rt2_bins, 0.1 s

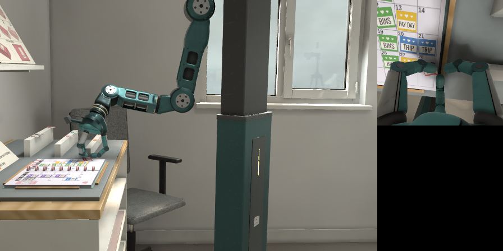R 349 303 888, 13 15 -98, 22 -97 -12, 17, tips 0 -17 136, 14 8 137, -14 8 136. Base. Camera -799 1478 1205, 52 -84 -12, -85 -53 2

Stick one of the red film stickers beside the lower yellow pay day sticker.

0 128 128 128 125 130 137 229 128 128 128 128 128 128 128 128 128 128 128 128
